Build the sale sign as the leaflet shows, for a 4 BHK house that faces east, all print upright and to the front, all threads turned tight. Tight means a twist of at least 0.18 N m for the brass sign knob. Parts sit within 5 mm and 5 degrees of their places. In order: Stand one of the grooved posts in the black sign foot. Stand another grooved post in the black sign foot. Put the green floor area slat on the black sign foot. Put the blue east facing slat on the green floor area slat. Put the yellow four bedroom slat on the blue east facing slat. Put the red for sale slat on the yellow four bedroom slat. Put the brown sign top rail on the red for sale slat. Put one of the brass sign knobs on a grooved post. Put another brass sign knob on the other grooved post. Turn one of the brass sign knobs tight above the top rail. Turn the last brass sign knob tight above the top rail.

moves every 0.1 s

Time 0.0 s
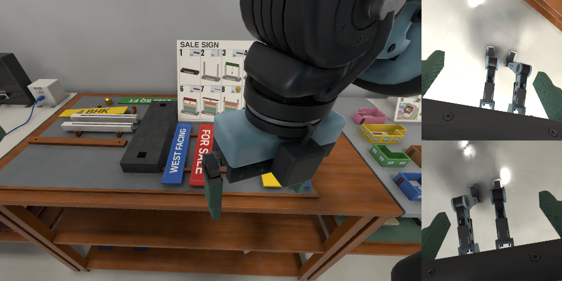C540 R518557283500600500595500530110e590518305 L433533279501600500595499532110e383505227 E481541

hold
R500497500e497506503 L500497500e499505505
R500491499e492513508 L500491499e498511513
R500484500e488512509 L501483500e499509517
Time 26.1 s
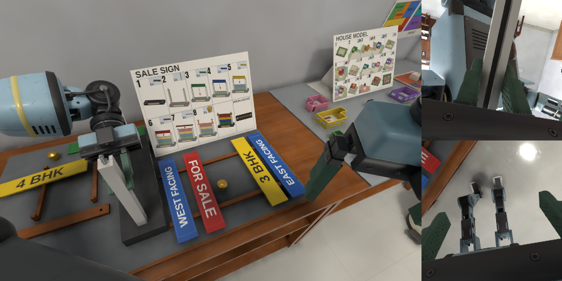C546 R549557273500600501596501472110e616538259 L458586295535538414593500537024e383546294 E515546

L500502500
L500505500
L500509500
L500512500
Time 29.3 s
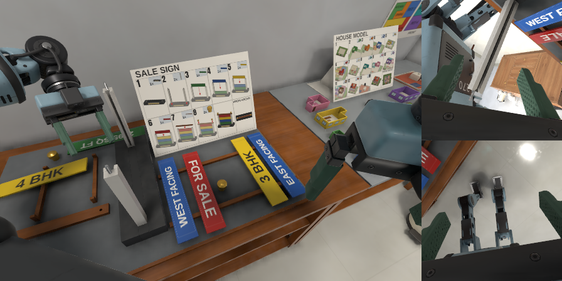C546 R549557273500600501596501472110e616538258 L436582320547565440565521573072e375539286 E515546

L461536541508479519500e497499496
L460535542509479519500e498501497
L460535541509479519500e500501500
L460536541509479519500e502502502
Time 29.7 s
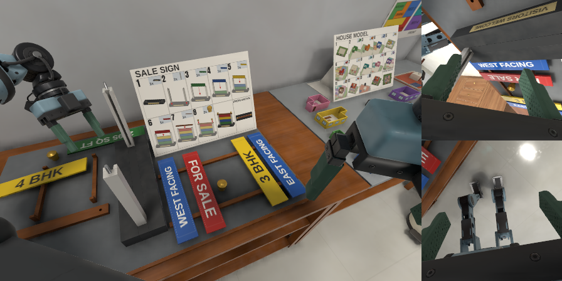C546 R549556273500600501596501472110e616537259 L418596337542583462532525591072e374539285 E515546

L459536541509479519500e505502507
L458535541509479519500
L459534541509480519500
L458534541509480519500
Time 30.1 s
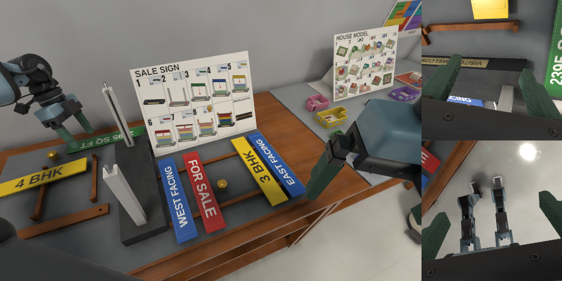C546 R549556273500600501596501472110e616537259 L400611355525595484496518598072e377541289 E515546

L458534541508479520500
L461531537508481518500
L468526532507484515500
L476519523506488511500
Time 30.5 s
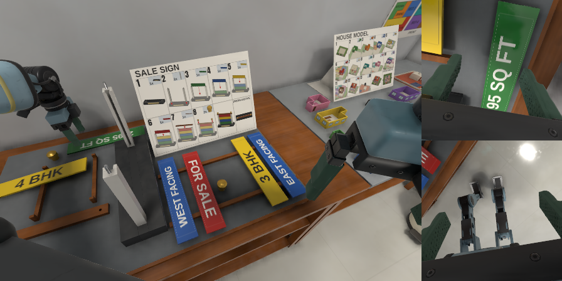C546 R549556273500600501596501472110e616537258 L384623369505600497467504594072e386546296 E515546

L487512514504493507500
L494506507502497504500
hold
hold
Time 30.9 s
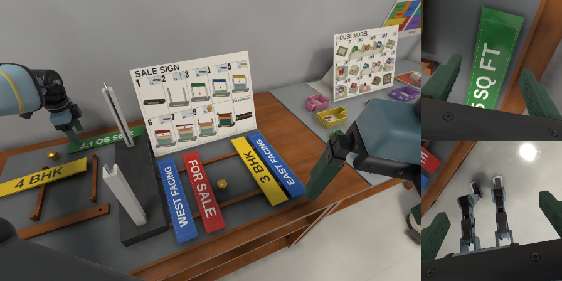C546 R549556273500600501596501472110e616537258 L382625372500600500463500593072e389548299 E515546

hold
L500507501
L500515501
L501522501501500500500
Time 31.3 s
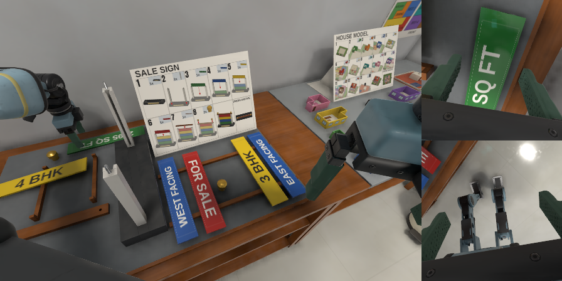C546 R549556273500600501596501472110e616537258 L382629372500600500463500593072e390550300 E515546

L501525501
L501522501
L500515500
L500507500
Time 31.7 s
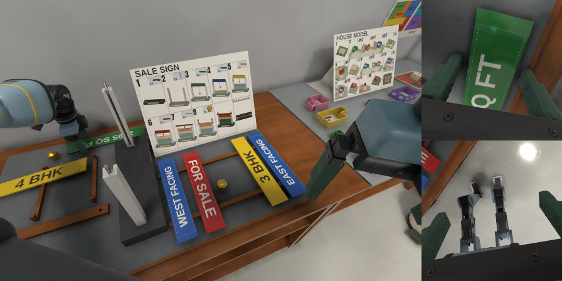C546 R549556273500600501596501472110e616537258 L382637372500600501463499593072e393555301 E515546

hold
hold
L500503500500501500460
L500503500500501500460
L500503500500500500460
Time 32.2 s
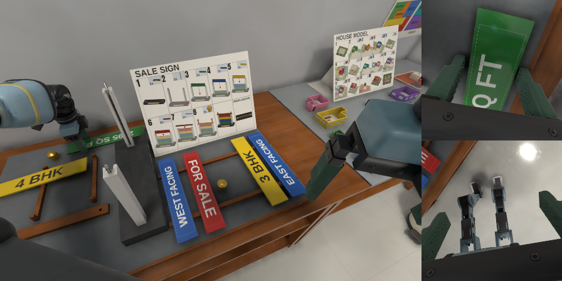C546 R549556273500600501596501472110e616537259 L382637373500600500463500593057e393555301 E515546

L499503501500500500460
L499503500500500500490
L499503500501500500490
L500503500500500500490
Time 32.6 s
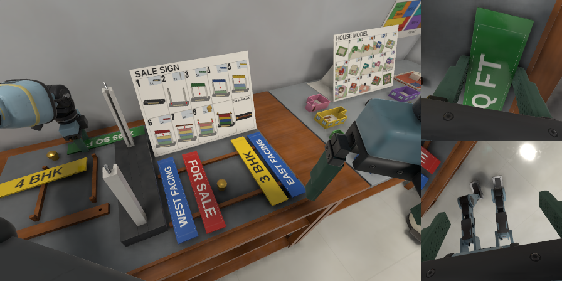C546 R549556273500600501596501472110e616537259 L382637372500600501463499593054e393555301 E515546

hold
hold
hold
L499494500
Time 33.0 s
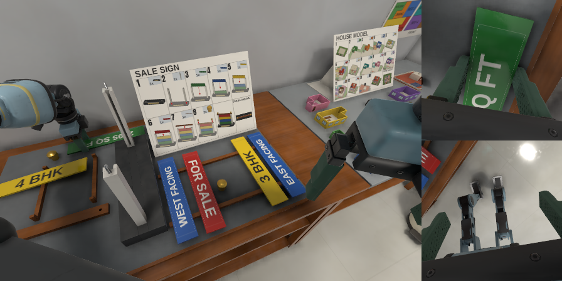C546 R549556273500600501596501472110e616537259 L382637372500600500463500593054e394555301 E515546

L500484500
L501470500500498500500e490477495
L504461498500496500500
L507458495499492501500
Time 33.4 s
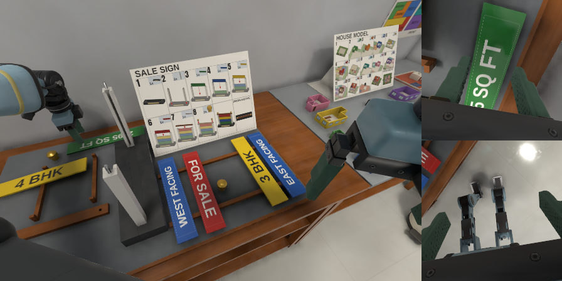C546 R549556273500600501596501472110e616537259 L383623372500600501460499591045e389547299 E515546

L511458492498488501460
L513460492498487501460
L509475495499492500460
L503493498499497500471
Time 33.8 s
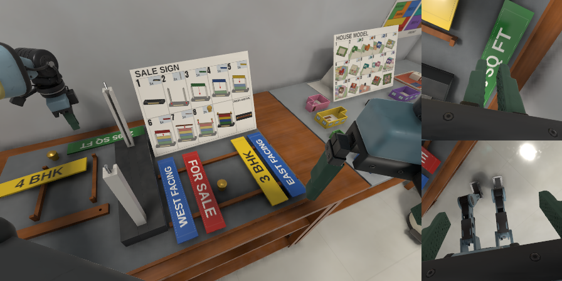C546 R549556273500600501596501472110e616537259 L387610369499600499447500585007e384538295 E515546

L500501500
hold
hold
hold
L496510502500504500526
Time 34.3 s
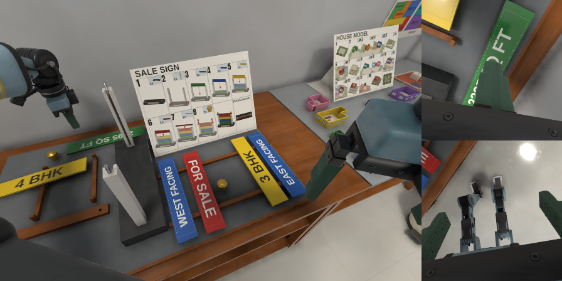C546 R549556273500600501596501472110e616537259 L387611369499600498446501584000e385538295 E515546

L492522504501508499540
L489533506501511499540
L488535506501512499540
L492524504501508499536
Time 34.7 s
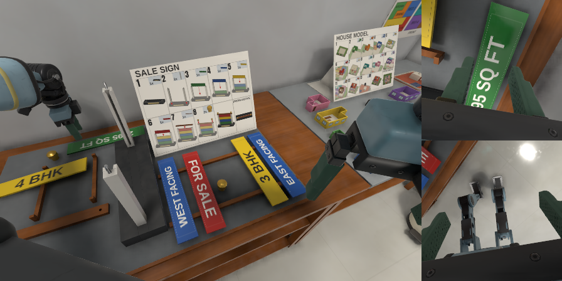C546 R549556273500600501596501472110e616537258 L383623371500600499460501591051e388546298 E515546

L496509502501503499500
L499502501
hold
hold
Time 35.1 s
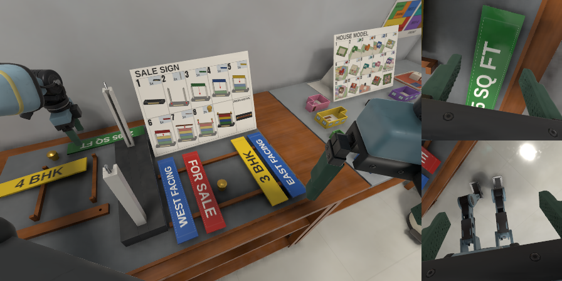C546 R549556273500600501596501472110e616537259 L382625372501600500462500593072e389548299 E515546

hold
L500506500
L500514500500501501500
L500522500
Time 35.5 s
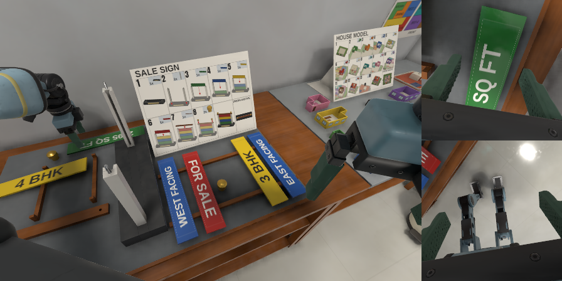C546 R549556273500600501596501472110e616537259 L382629372500600500463500593072e390549299 E515546

L500525501
L500522501
L500515500
L500507500
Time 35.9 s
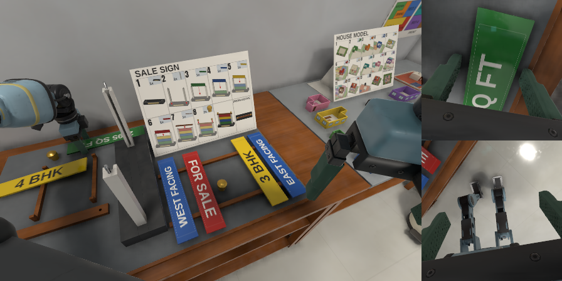C546 R549556273500600501596501472110e616537259 L382637372500600500463500593072e393555301 E515546

hold
hold
L500502500500500500460
L500502500500500500460
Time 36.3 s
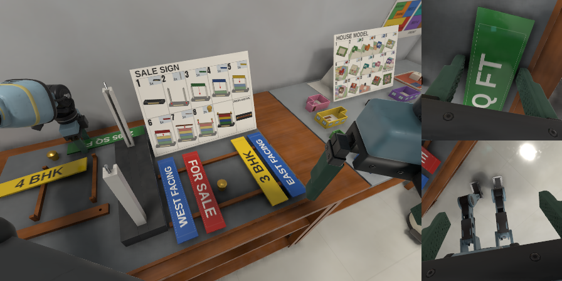C546 R549556273500600501596501472110e616537259 L382637372500600500463500593057e393555301 E515546

L500502500500500500460
L500502499500500500490
L500502499500500500490
L500502500500500500490
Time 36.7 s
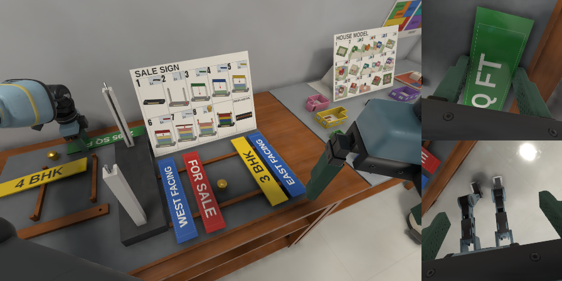C546 R549556273500600501596501472110e616537259 L382637372500600500463500593054e393555301 E515546

hold
hold
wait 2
L500494500
L500483500
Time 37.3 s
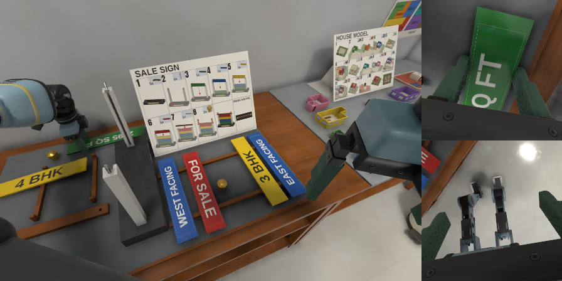C546 R549556273500600501596501472110e616537258 L382636372500600500463500593054e393554301 E515546

L501470499500498500500
L503461497499496500500
L507458495499492500500
L512458493498488501500e490471492
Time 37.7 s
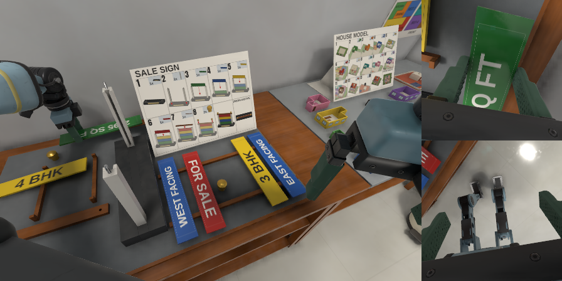C546 R549556273500600501596501472110e616537259 L384621371500600500457500590054e387545298 E515546

L516452490497485501500e491469491
L519445489497482501500e491472489
L520442488497480501500
L520441488497480500500
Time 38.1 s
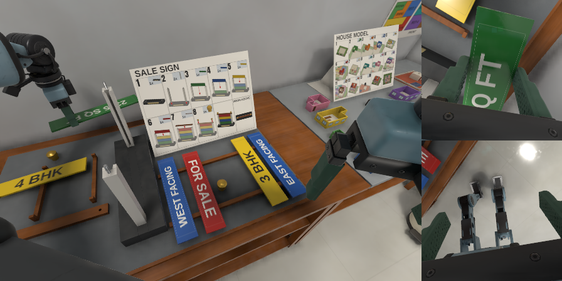C546 R549556273500600501596501472110e616537259 L392599367498600496435502576054e383533293 E515546

L520442488497481500500
L520442488497481501500
L521442488497481501500
L523444487497480501500e508474498
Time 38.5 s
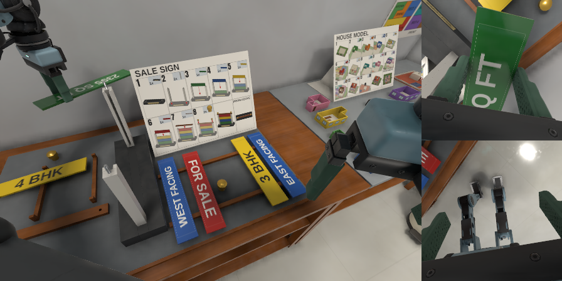C546 R549556273500600501596501472110e616537258 L400574361499600492416504554054e383524291 E515546

L529451484497480501500
L535458481497481501500
L541467477497481501500
L547474474498481500500
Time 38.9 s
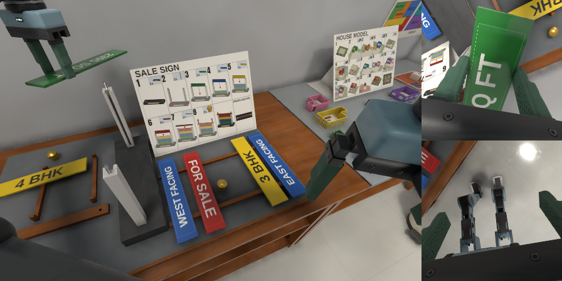C546 R549557273500600501596501472110e616537258 L415555353501599488404504527054e386515290 E515546

L550478472498481500500
L552479471497480500500e510482498
L553480470497480500500
L553481471497481500500e513488504
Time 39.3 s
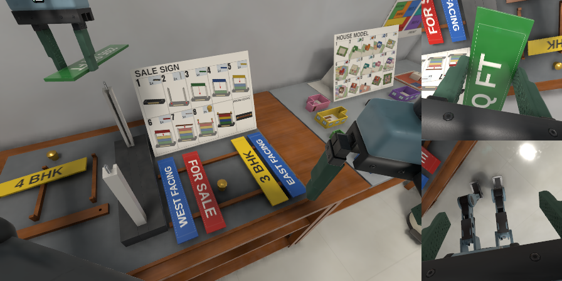C546 R549556273500600500596501472110e616537258 L437546340504599485400503498054e390508289 E515546

L553483471497481500500e515490506
L553487471497480500500
L554492471497480500500e519491507
L554495471498482500500e520493509
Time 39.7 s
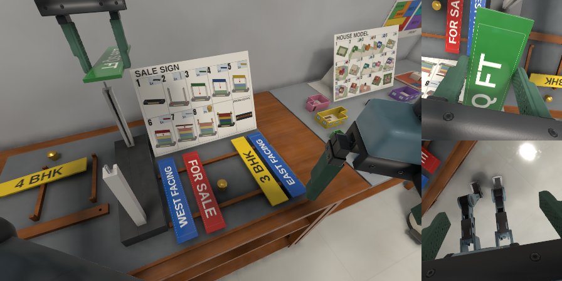C546 R549556273500600501596501472110e616537258 L459540328507598482405502469054e397503291 E515546

L546499475498484500500e518495508
L537499480498487500500e515498508
L523501488498492500500e510502507
L512500494499496499500
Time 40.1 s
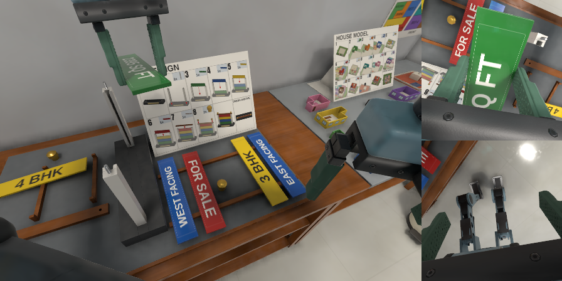C546 R549556273500600501596501472110e616537259 L475539319510598481412499452054e403502294 E515546

L505501498
hold
hold
B500500501
B499503508
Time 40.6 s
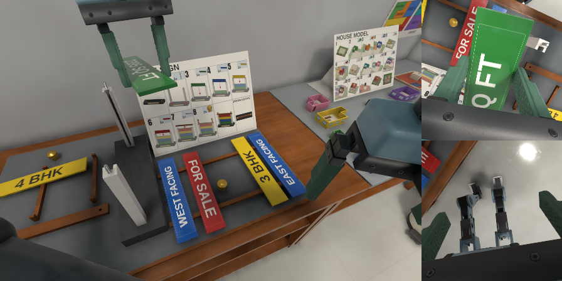C546 R549556273500600501596501472110e616537258 L476540318511598481413500451054e404502295 E515546

B496509522
B493515538
L496500499501500500500 B490520552
B489524562
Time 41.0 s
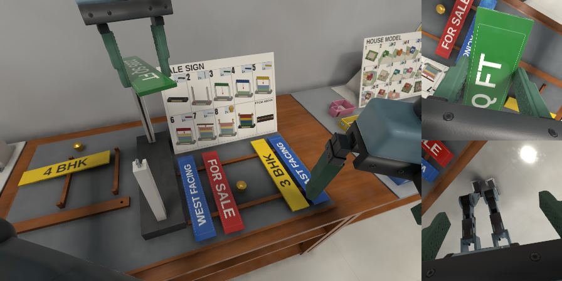C546 R549556273499600500596501473110e616537258 L476540318510598481413500451054e403502294 E515546

B487526568
B487526570
B487525568
B489523561
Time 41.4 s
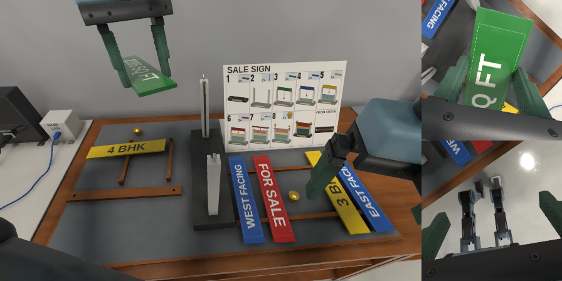C546 R549556273500600500596500472110e616537258 L476540318511598482413500451054e404502294 E515546

L501499500 B491520552
B493515539
B496509524
hold
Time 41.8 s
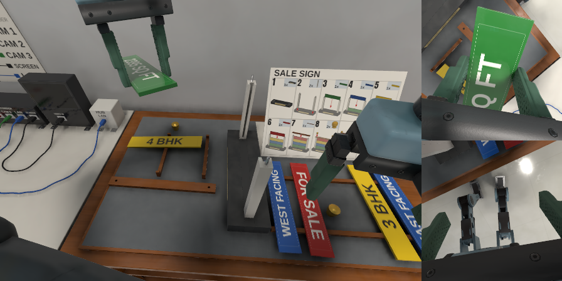C546 R549556273500600500596500472110e617537258 L476540318511598482413500451054e404502295 E515546

hold
hold
hold
hold
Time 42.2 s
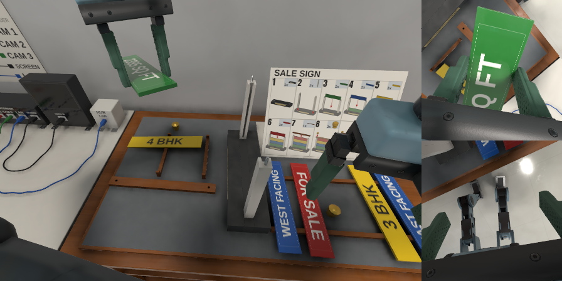C546 R549556273500600501596501472110e616537258 L476539318510598482413500451054e404502294 E515546

hold
hold
hold
hold
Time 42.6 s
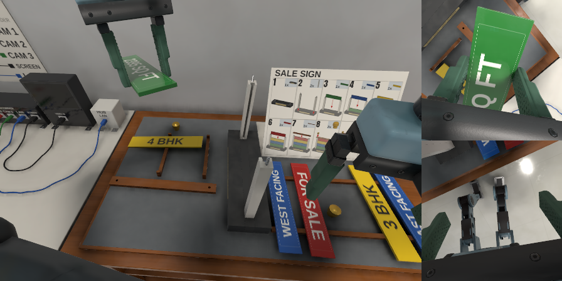C546 R549556273500600501596501472110e616537258 L476540318510598482413500451054e404502294 E515546

R500499504501500504500e505501495 L506501498501502499500
R501498511502500509477e513502488 L515502496502505497500
R504496520504500516500e522503478 L529505492503509495500
R505494529506500524460e526512472 L541507489505512493500
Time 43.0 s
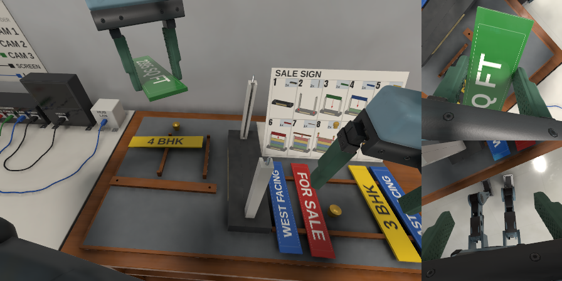C546 R550555277487599504595514473092e621538253 L483541316513598483410505458054e407502296 E515546

R506490537508500531472e525524470 L552509486506516491500
R507488541510500534463 L558510484506518489500
R508487543510500535500 L560510483507518489500
R509487543510500535500 L560510482507518489500
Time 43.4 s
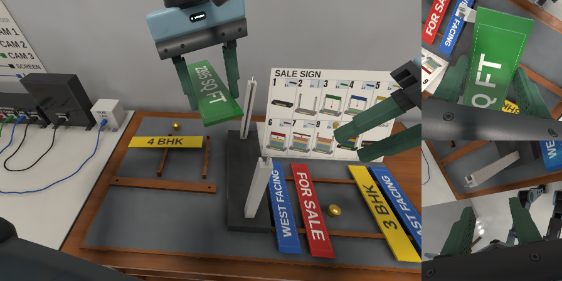C546 R552551294442580515577560478040e630551242 L507545310523597488404521483054e419502301 E515546

R509487540510500533500 L561510482507519488500
R508488534508500529500 L560510483507519488500e538505508
R506491524505500521500 L555509484506517489500e537506506
R503494515504501513500 L547507486505514491500e533506504
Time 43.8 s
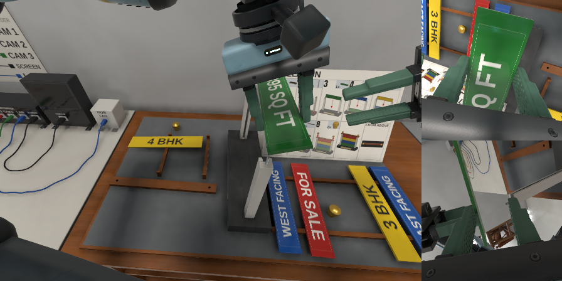C546 R556546309415547523546588487040e629563238 L532549302535593489408536512054e436504304 E515546

R501497507502501506500 L534505490504510493500
L522502494503507495500
L510502497
hold
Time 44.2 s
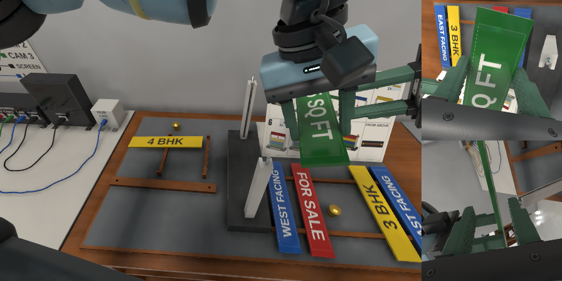C546 R557545311413542524541591489040e629565238 L543551299540591488413542524054e444506305 E515546

hold
hold
R497502500
R493505500
R488507500500499501500
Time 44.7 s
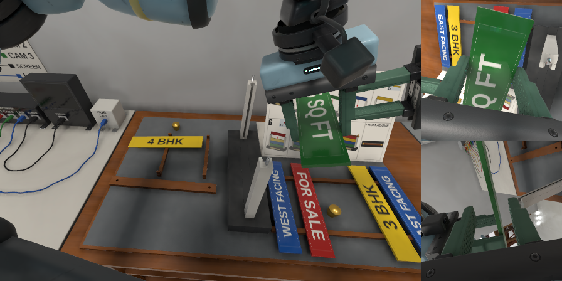C546 R555546311413542524541591489040e629566239 L543551299540591488412542524054e444506305 E515546

R485509501
R483509503
R482508504
R486506503
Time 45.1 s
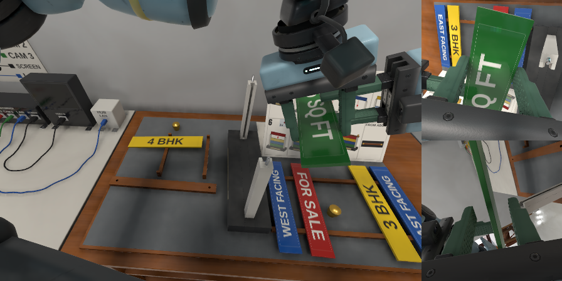C546 R548549312412542524540591489040e626568241 L543551299540591488412542524054e444506305 E515546

R491504502
R497502501
hold
R500500500500500500460
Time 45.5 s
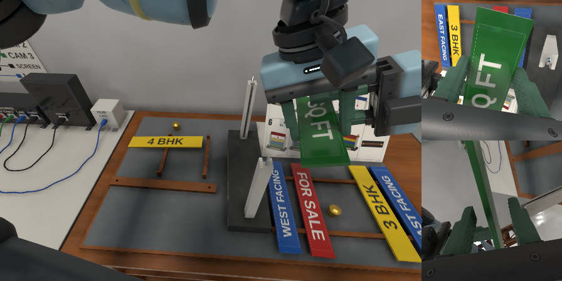C546 R546551312412542524540591489040e625569242 L543551299540591488412542524054e444506305 E515546

hold
hold
hold
hold
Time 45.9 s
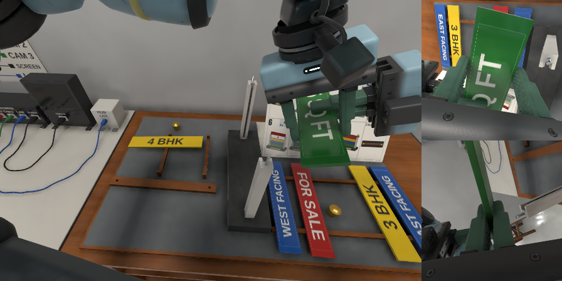C546 R546551312412542523540591489006e625569242 L543551299541591489412542524054e444506305 E515546

hold
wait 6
L500500500500500500522
hold
hold
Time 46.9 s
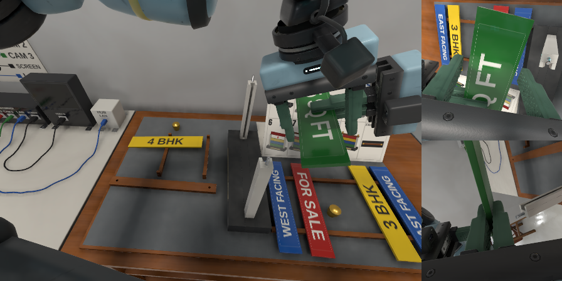C546 R546551312412542523540591489005e625569242 L543551299541591489412542524075e444506305 E515546

hold
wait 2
R501499500 L498496500
R502499500 L496490501
R504498499 L491482503
